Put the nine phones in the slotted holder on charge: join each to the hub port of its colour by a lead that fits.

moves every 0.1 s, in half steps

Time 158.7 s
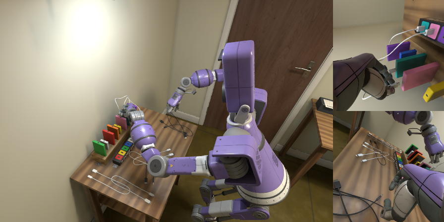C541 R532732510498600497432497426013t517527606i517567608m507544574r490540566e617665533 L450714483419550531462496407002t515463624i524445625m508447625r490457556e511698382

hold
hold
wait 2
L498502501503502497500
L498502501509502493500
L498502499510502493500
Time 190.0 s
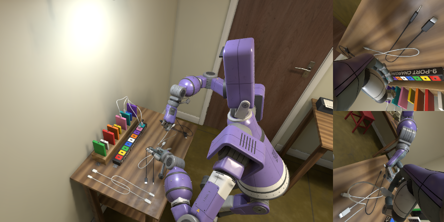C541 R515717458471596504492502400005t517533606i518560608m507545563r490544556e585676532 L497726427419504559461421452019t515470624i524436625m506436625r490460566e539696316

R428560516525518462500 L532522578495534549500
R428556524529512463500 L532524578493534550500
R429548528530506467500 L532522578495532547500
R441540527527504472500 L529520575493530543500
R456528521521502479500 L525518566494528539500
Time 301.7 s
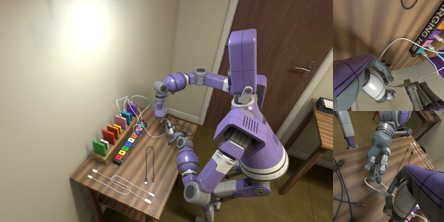C541 R510732493496596529508529405001t516534607i519555607m506545562r490543556e571676539 L522733485464468588506405468020t515470624i524436625m506436625r490460566e554721364

R488494495511470495500t500509495i502492496
R495498497505484496500t500506496i500495497
hold
hold
hold
hold
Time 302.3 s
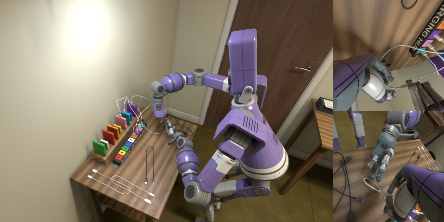C541 R508731493494595532518532407001t514535606i519555608m506545562r490543556e567674534 L522733485464468588506405468020t515470624i524436625m506436625r490460566e554721364

hold
L499500498
hold
hold
hold
B500502500
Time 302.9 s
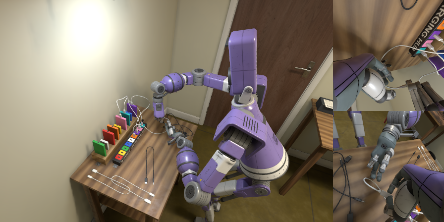C541 R508731493494595532518532407001t514535606i519555608m506545562r490543556e567674534 L522733485464468588506405468020t515470624i524436625m506436625r490460566e554721363

B500506500
B500513500
B500520500
B500527500
B500531500
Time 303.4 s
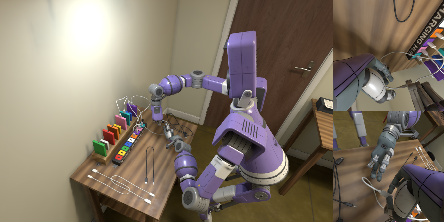C541 R505731485494595531518532407001t514535606i519555608m506545562r490543556e564674528 L519733477464468588506405468020t515470624i524436625m506436625r490460566e551721357

B500534500
B499536500
B499536500
B500535499
B500533499
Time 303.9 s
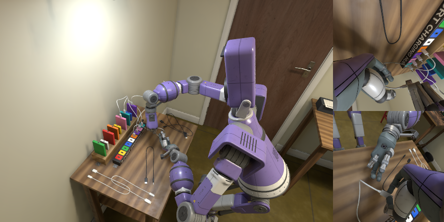C541 R498731468494595532518532407001t514535606i519555608m506545562r490543556e557674511 L512733460464468588506405468020t515470624i524436625m506436625r490460566e544721340

B500529500
B500524500
B500518500
B500511500
hold
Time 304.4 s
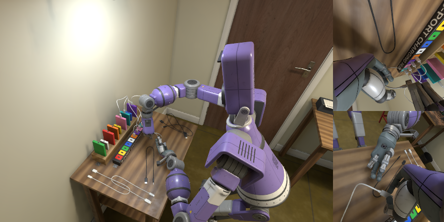C541 R494731459495595532518532407001t514535606i519555608m506545562r490543556e553674500 L508733450464468588506405468020t515470624i524436625m506436625r490460566e540721329

R501500502
hold
hold
hold
L494498502505508495500t500501500i500499500m500499500
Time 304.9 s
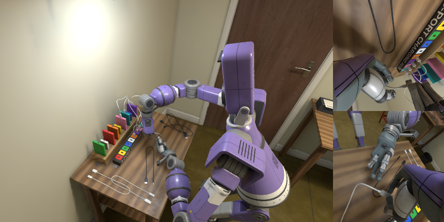C541 R494731459494595532518532407001t514535606i519555608m506545562r490543556e553674500 L508733451464468588506405468020t515470624i524436625m506436625r490460566e540721330

L489496505511516489500t500506500i500494500m500494500
L481494507517524485500i500494500
L480494510518526482500
L475490513517522485500
L472490518510514491500
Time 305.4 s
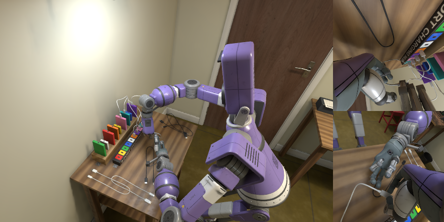C541 R494731459494595532518532407001t514535606i519555608m506545562r490543556e553674500 L504731454476460588487411456031t515476624i524430625m506430625r490460566e528711329

L473490522505508495500
L477492521t500497500i500503500m500503500
L485496514t501495500i500505500m500505500
Rt501507496i501493497 Li500505500m500505500
Rt502509495i502492496 Lt503496501i500505500m500505500
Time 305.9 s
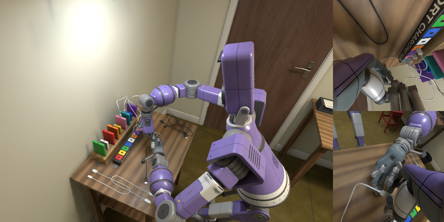C541 R494731459495595532517532407001t514534607i519555608m506545562r490543556e553674500 L500729457477459588485412455024t512473624i524435626m506434626r490460566e522708333

Rt502510494i502491495 Lt503496501i500505500m500506500
Rt502512493i502490494 Lt503495500i500506500m500506500
Rt502513492 Lt504493500i500506500m500506500
Ri502489493 Lt504493500i500506500m500506500
Lt503494500i500506500m500507499
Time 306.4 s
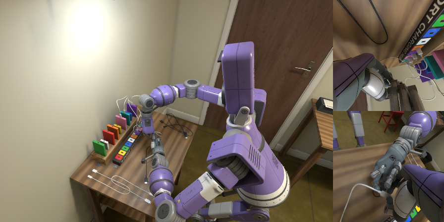C541 R494731459495595532517532407001t514534607i519555608m506545562r490543556e553674500 L500729457477459588485412455010t513467625i524443626m506441627r490460566e522708333

Lt502494500i500503500m500508499
Lt502493500i500500499m500502499
Lt502494500
Lt502493500
Lt501493499
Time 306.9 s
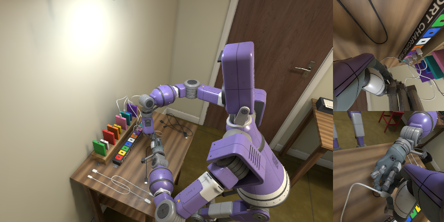C541 R494731459495595532517532407001t514534607i519555608m506545562r490543556e553674500 L500729457477459588485412455000t514459625i524444625m507443626r490460566e521708334

Lt501496499m500502499
Lt502493497i499503499m500505498r500500499
Lr500500498
Rt502514491 Lr500500497
Lt502501499i500499500m499501498r500500499
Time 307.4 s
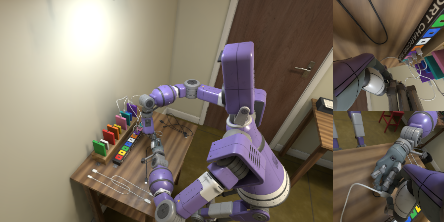C541 R494731459495595532518532407001t513534607i519555608m506545562r490543556e553674500 L500729457477459588485412455000t514455623i523445624m507445625r490460564e521708333

Lt501509501i500493501m500495500r500500501
Lt501515501i501490501m500491500r500500502
Lt501516502i500492501m500492501r500500502
Lt501515501i500496500
Lt501513501
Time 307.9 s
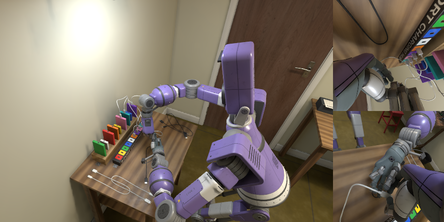C541 R494731459495595531517531407001t513535607i519555608m506545562r490543556e553674500 L500730457477459588485412455018t514468624i524436625m506436625r490460566e522708334

Lt502511501m500499500
hold
Lt502508501
Lt502507500
Lt503506500
L499496498
L507498490t503505501
L517502479
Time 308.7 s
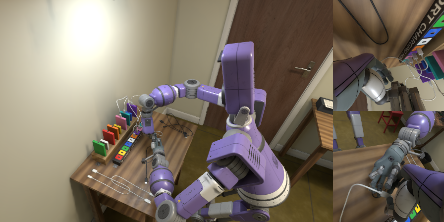C541 R494731459495595531517531407001t513535607i519555608m506545562r490543556e553674500 L501730457477459588485412455023t515474624i524436625m506435625r490460566e522709333

L523506473t502504501
L524508475t501502501
Rt502512492i502490495 L517504485t499498500
Rt502508495i501494497 Lt498495500
Rt503506496i501495498 Lt498495499
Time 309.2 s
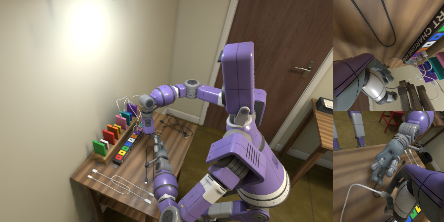C541 R494731459495595532518532407001t514534607i519555608m506545562r490543556e553674500 L505731452477459588485412455025t516475625i524436625m506435625r490460566e526709328

hold
Ri501495497 Lt500498500
hold
L501500502
hold
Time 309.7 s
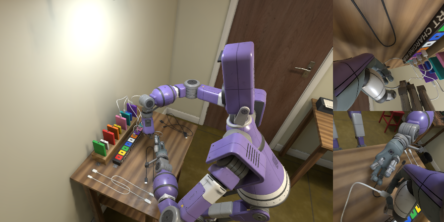C541 R494731459494595532518532407001t515534607i519555608m506545562r490543556e553674500 L505731452477459588485412455021t515471625i524436625m506435625r490460566e526709328

L502500501
hold
hold
hold
L499502504500492506500i500499500
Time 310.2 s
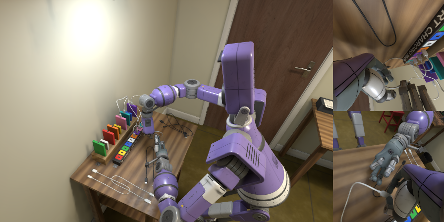C541 R494731459494595532518532407001t515534607i519555608m506545562r490543556e553674500 L505731452477459588485412455021t515471625i524435625m506435625r490460566e526710329

L500504508497482513500
L501506512497472519500
L497506513496468522500
L489504513497472518500
L480496516497482511500
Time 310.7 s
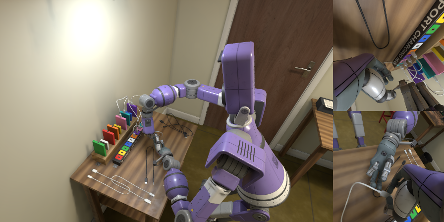C541 R495731459494595532518532407001t515534607i519555608m506545562r490543556e553674500 L503732455465457583509410457021t515471625i524435625m506435625r490460566e543725334

L474492518499490504500
L474490518501496502500t500496500i500502500m500503500
L482492511t500494500i500505500m500505500
Lm500505500
Lt500495500i500505500m500505500
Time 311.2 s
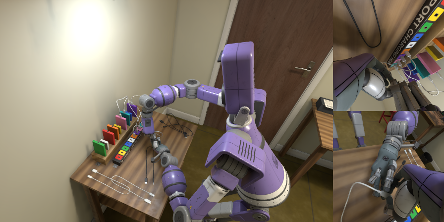C541 R494731459494595532518532407001t515534607i519555608m506545562r490543556e553674500 L499730458463457582511410458012t515466625i524439625m506440625r490460566e541726338

Lt500495500i500505500m500505500
Lt500499500i500505500m500505500
Li500505500m500503500
Li500505500m500500499
Lt500492498i500502499m500503498
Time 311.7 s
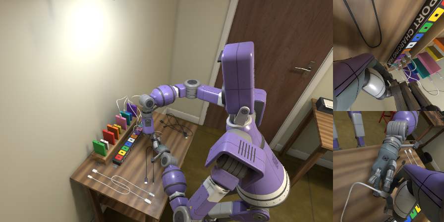C541 R494731459494595532518532407001t515534607i519555608m506545562r490543556e553674500 L499730458463457582511410458007t515466625i524445626m506444625r490460566e541726338

Lt501489497i499502498m500504498r500500498
Li499502498r500500497
Lt501490497i499503499m499505498
Li499504499r500500498
Lm499506498r500499498
Lt501490497
Lt501492498m500505498
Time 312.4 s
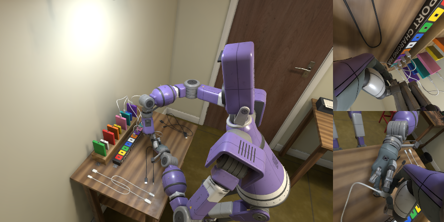C541 R494731459494595532518532407001t515534607i519555608m506545562r490543556e553674500 L499730458463457582511410458004t515463625i523445625m506444626r490459562e541726338

Lt500497499i500501500m500501499r500501500
Lt500501500i500499500m500499500r500501501
Lt500501500i500498500m500498500
Lt500502500i500498500m500497500
Lt500502500i500497500m500497500
Lt500506500i500494500m500494500r500500501
Lt500506500i500493500m500494500r500500502
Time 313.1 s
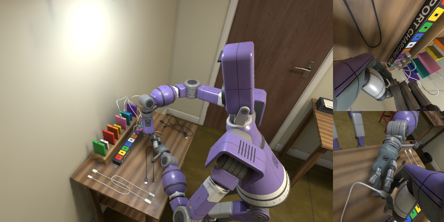C541 R494731459494595532518532407001t515534607i519555608m506545562r490543556e553674500 L499730458463457582511410458015t515469625i523439625m506439625r490460563e541726338

Lt500504500r500500503
hold
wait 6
L502502499
L510506493
L523510485
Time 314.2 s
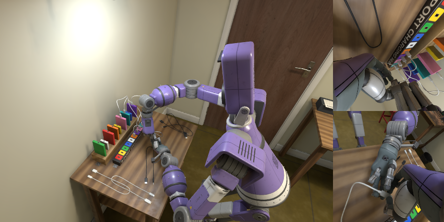C541 R494731459494595532518532407001t515534607i519555608m506545562r490543556e553674500 L500731458463457582511410458021t515471625i523435625m506435625r490460566e542726338

L528512482
L529512484
L518508491
L507504496
hold
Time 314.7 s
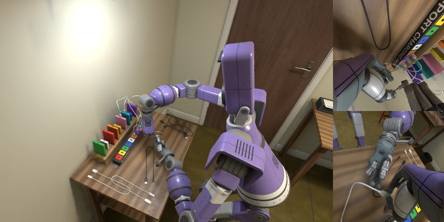C541 R494731459494595532518532407001t515534607i519555608m506545562r490543556e553674500 L505733455463457582511410458021t515471625i523435625m506435625r490460566e547728335

hold
L498496501493500498500e491496498
L498492499484500496500e474486497
L496488499477498494500e458478499
L492490502477498494500
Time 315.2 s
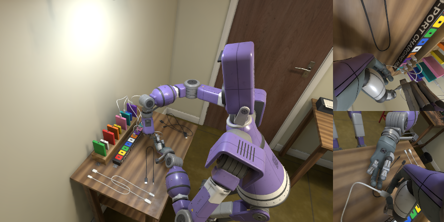C541 R494731459494595532518532407001t515534607i519555608m506545562r490543556e553674500 L504731455461467586509406468021t515471625i523435625m506435625r490460566e543725334

L486490508484500494500
L481490514491500496500
L477494515
L477494515t500495500i500502500m500503500
L484496511t500493500i500505500m500505500
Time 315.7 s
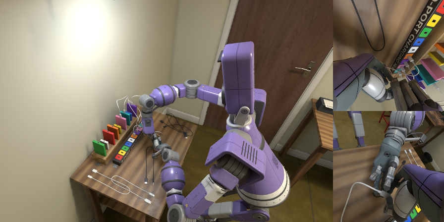C541 R494731459494595532518532407001t515534607i519555608m506545562r490543556e553674500 L499730458460473588507404474018t515469625i523436625m506437625r490460566e535722338

Lt500493500m500505500
L500500500t500494500i500505500m500505500
Lt500499499i500505500m500505500
Lt500500499i500505500m500505500
Li500505500m500501500
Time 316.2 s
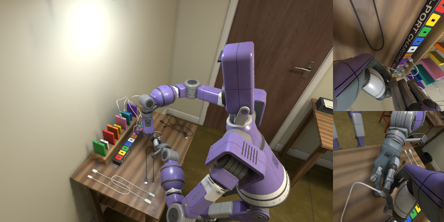C541 R494731459494595532518532407001t515534607i519555608m506545562r490543556e553674500 L499730458460473588507404474007t515466625i524444626m506444626r490460566e534722338

Lt500499500i500503500m500501500
Lt501489497i499503498m500505497r500500499
Lt502480493i498507496m500509495r500500497
hold
Li499508497r500500497
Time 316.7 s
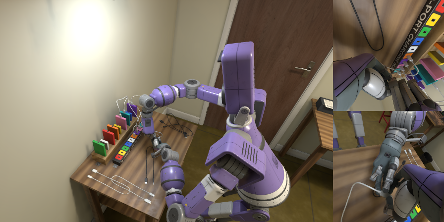C541 R494731459494595532518532407001t515534607i519555608m506545562r490543556e553674500 L499730458461473588507404474003t515463624i523445625m507444625r490460563e534722338

Lr500500497
hold
Lr500500497
Lt501484494i498507497
Lt501490496i498504498m499505497r499500500
Lt500499499i500497500m499498499r500500504
Lt500506501i500493501m500493500r500501506
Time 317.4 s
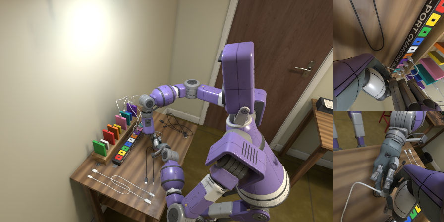C541 R494731459494595532518532407001t515534607i519555608m506545562r490543556e553674500 L499730458461473588507404474005t515463624i523444625m507443625r490460560e534722338

Lt500507501i500492501m500493501r500500506
Lt500507501m500494501
Lt500503500i500498500m500498500
hold
Lt500499500
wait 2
L500500500500498500500
L501500502499496498500
